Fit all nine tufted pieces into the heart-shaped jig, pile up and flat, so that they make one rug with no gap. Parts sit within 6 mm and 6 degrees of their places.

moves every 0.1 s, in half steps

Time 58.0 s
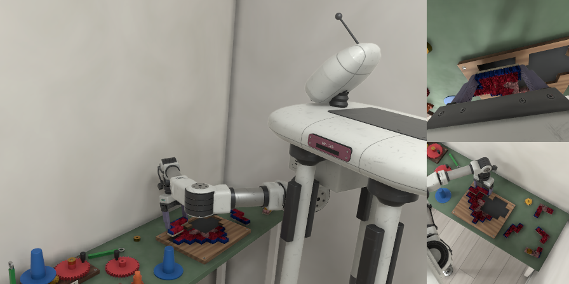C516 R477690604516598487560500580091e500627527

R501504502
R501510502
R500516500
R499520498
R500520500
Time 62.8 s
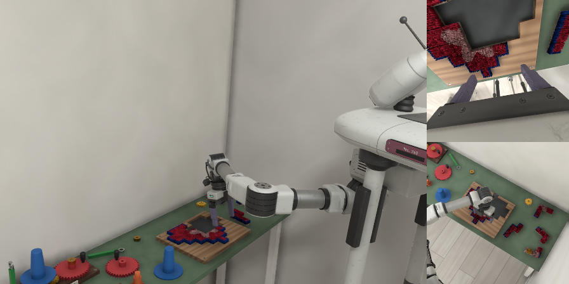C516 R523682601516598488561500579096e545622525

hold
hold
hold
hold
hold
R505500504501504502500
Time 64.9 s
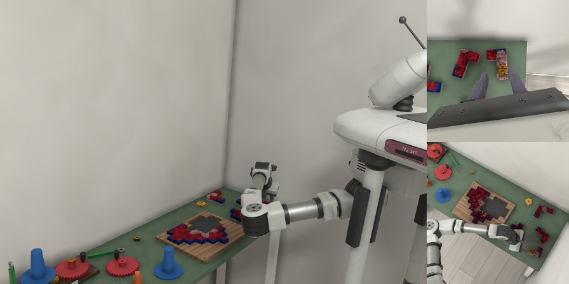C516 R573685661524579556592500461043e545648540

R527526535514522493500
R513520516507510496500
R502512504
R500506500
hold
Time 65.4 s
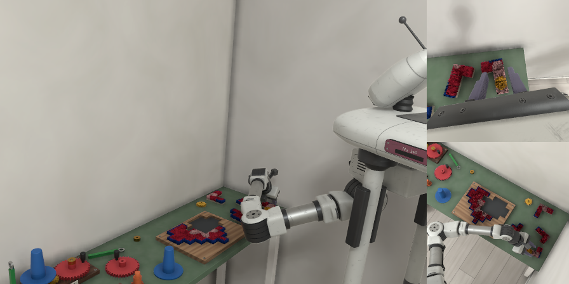C516 R577690666532575558587500452043e547654543

hold
R500508500
R500514500
R497524499
R497528499
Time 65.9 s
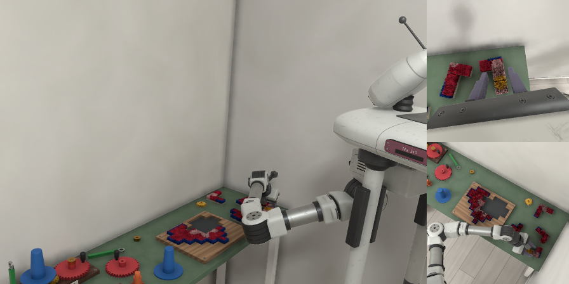C516 R577693666532575558588500452043e547655542

R500530500
R500528500
R500522500
R500512500
hold
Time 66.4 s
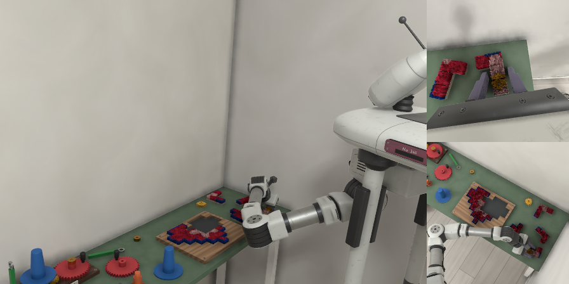C516 R577698666532575558588500452043e548658542

hold
R500500500500500500482
hold
hold
hold
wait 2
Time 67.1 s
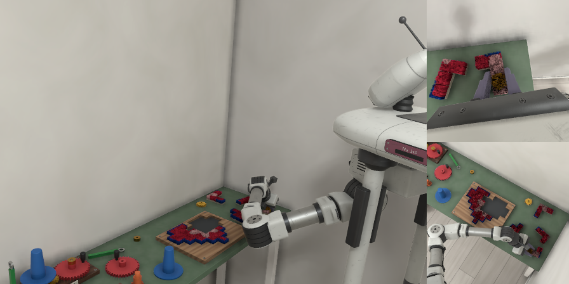C516 R577699666532575558588500452030e548658542

R500500500500500500495
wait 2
R500494500
R500484500
R499464498
R494448497500498500500
R478446484500490500500
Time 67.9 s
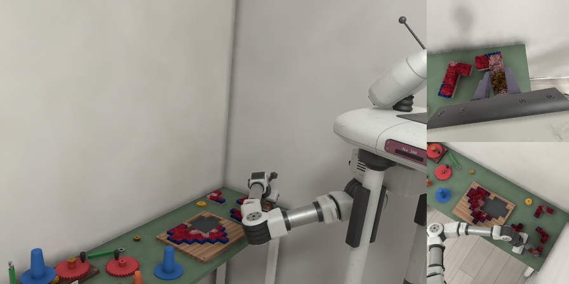C516 R576692665532575559588500452030e547655542

R459454469500478500500
R436472450502464499500
R413488437500452500500e516502413
R401498427500444500500
R397500423500442500500
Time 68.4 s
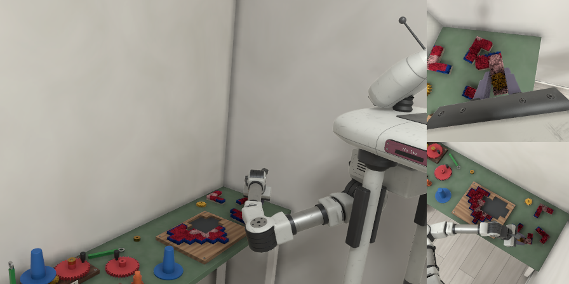C516 R559686653511574566599500483030e549653525

R394500422500442500500
R394500422500442500500
R396500421500440500500
R396502421498440501500
R394500422498440501500
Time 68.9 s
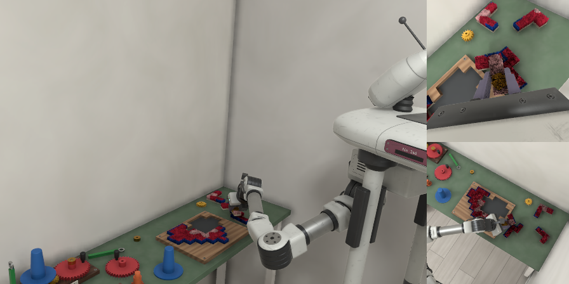C516 R532686633477574563594500535030e557654507

R394500422500442500500
R397502423500442500500
R403502427500444500500
R422504441498454501500
R440508454498466501500
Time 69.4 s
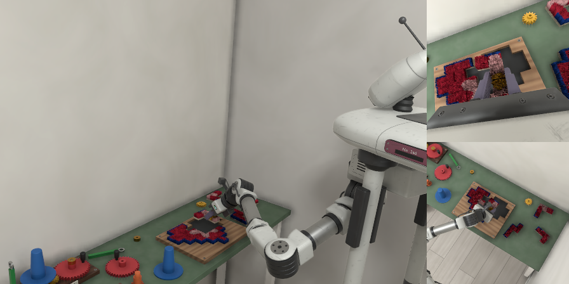C516 R508686614450574545567500574030e561657502

R466512475498480501500
R485512488
R496512497500498500500
R497510499
R501508502
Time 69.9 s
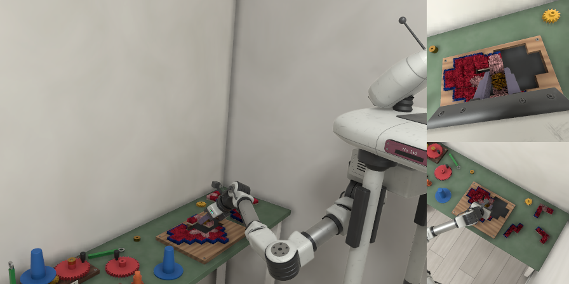C516 R503689611446574540560500580030e561659502

hold
hold
R500500500
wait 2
R500502500500502500500
R500504500
R500512500
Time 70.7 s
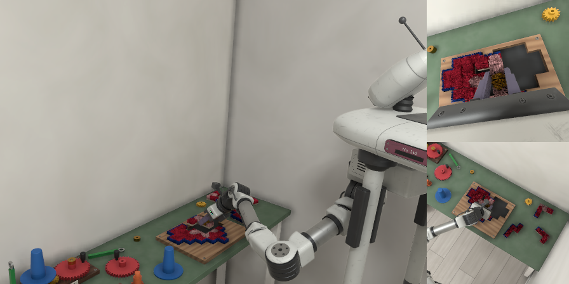C516 R503690611447574540561501580030e562659502

R501520502
R500526500
R502526499
R500522500
R501516502
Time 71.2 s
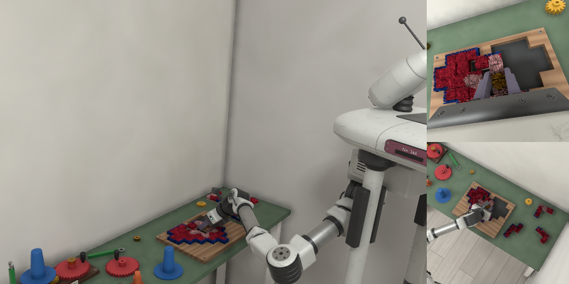C516 R503695611446574540561501580030e563662502

R500510500
R500506500
hold
hold
hold
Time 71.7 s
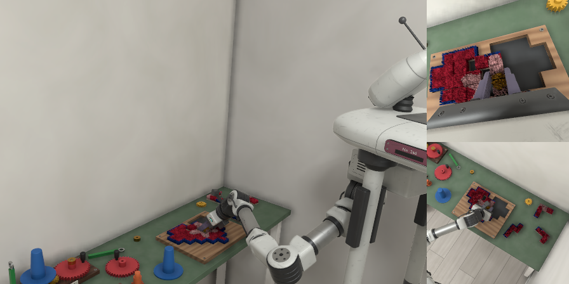C516 R503697611447574540561500580030e563663502

R500500500500500500510
R500500500500500500506
hold
hold
R500498500
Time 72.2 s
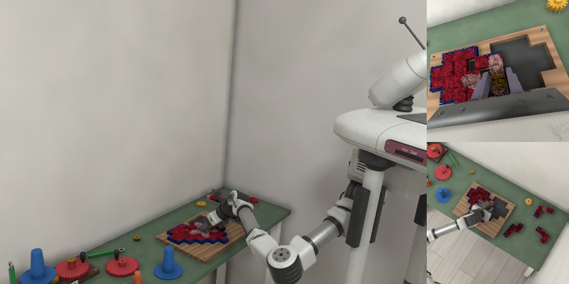C516 R503697611447574540561500580036e563663502

R500494500
R500482500
R501468502
R506460512
R512464532
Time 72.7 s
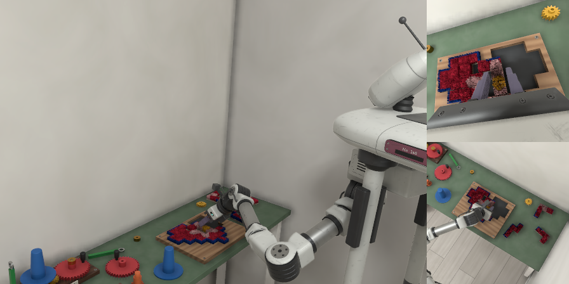C516 R504690612447574540561500580036e562660503

R516476548
R518488556
R516502544
R508514525
R502524508
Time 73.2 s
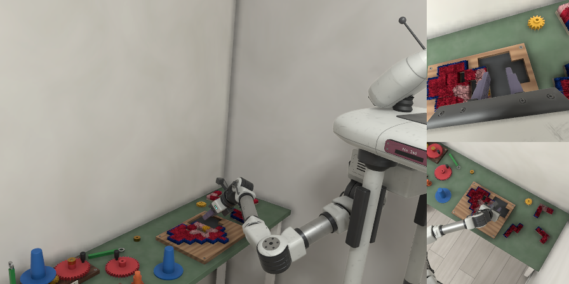C516 R507690622447574540561501580036e557660512

R501530502
R500532500
R500530500
R500522500
R499512498
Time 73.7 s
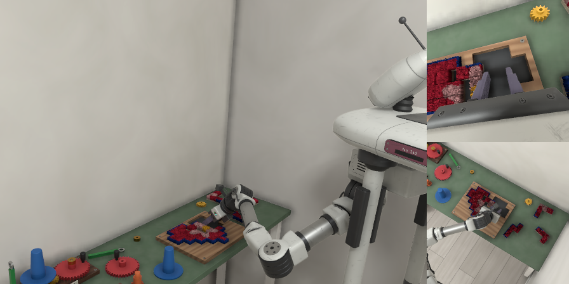C516 R507697623447574540561500579036e558664512

R496504493
R492502489
R488500486
R486500482
R486500482
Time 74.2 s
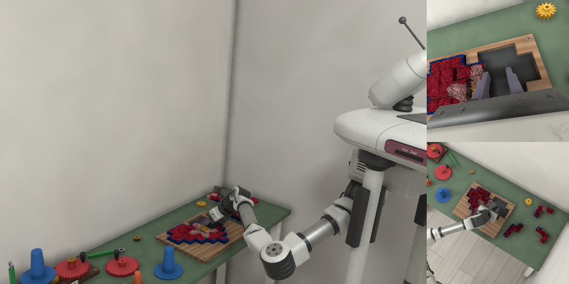C516 R505697619447574540561500580036e559664510

R487500484
R491500487
R494500492
R498498496
R500496500
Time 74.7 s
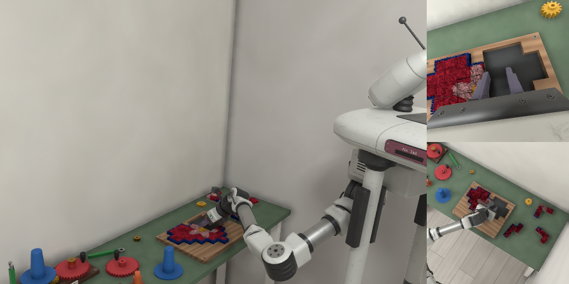C516 R503697617447574540561501580036e560663508

R502496504
R502498504
hold
hold
R500496500
R500488500
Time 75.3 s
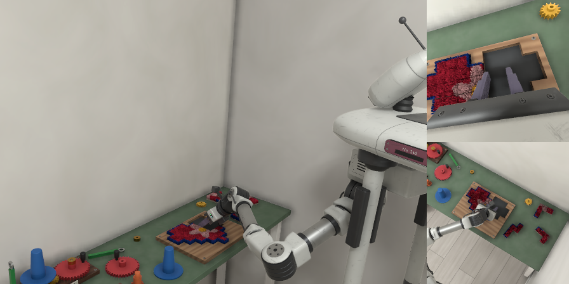C516 R503696617447574540561500580036e560663508

R501472502
R501460506502500499508e488476502
R506458524
R512466545500498500500
R523480578
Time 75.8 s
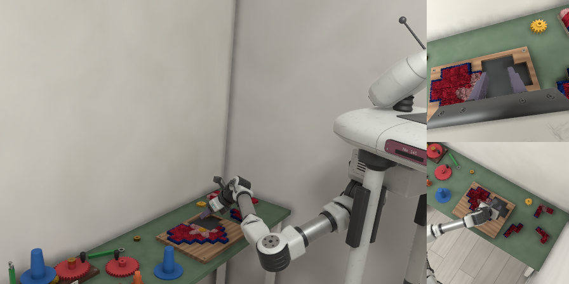C516 R505687624446574540560500580044e556658512

R529492602500498500500
R533500620500498500500
R535502624
R537500627500498500500
R536500626500496500500
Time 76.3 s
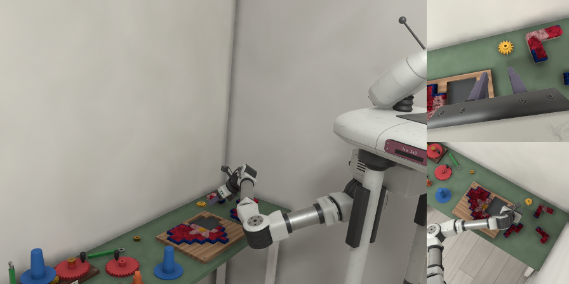C516 R514687654446575539558500581044e548657539

R535502624
R534506618501498502500
R529508598
R520510573
R511510542
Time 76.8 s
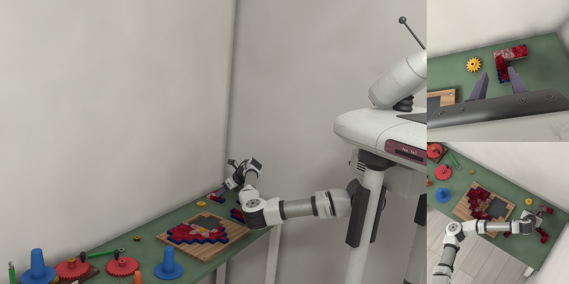C516 R521688679445574538557500582044e549655566

R505510518
hold
R500502500
hold
hold
R500506500500498500500
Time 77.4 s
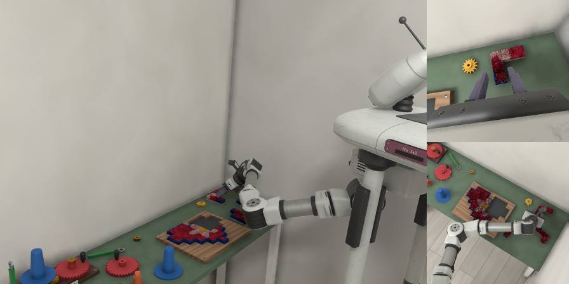C516 R521689680445574539557500582044e550655568

R500512500
R500522500
R500528500
R500530500
R500526500
